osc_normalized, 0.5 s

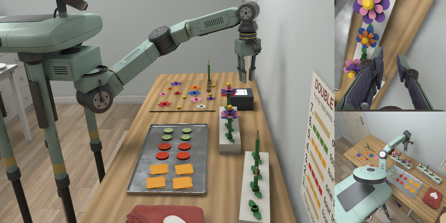R 780 217 1056, 0 0 -100, 86 52 0, 23. Base. Camera 875 -1069 1479, -29 87 -40, 95 29 -7

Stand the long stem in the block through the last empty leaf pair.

[0.000, 0.000, 0.000, 0.000, 0.000, 0.000, 0.61, -0.111, 0.501, 0.461]
